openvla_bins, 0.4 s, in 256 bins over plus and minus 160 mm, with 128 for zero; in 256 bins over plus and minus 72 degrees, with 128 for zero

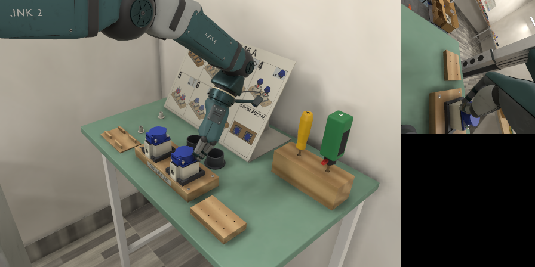R 0 53 870, -34 71 62, -26 56 -79, 0, tips 15 39 124, 17 52 126, 6 44 74. Base. Camera 608, 1 -84 -54

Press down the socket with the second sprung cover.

127 127 129 128 128 128 0 128 128 128 128 127 128 128 128 128 128 128 128
